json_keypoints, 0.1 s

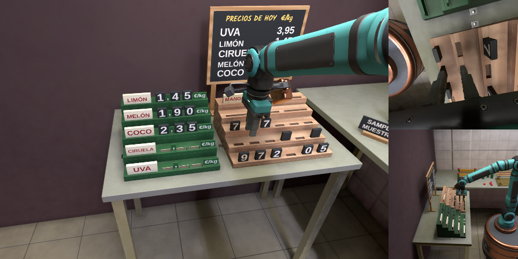R 518 262 74, 0 1 -100, 91 42 1, 26. Camera -169 280 526, 80 20 -57, 25 -97 2
{"arm": {"points": [517.9, 260.8, 194.0, 497.4, 252.4, 73.9, 539.1, 271.9, 74.2]}}

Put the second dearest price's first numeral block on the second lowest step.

{"arm": {"points": [522.9, 202.5, 170.8, 502.0, 193.0, 50.8, 543.7, 212.4, 50.8]}}
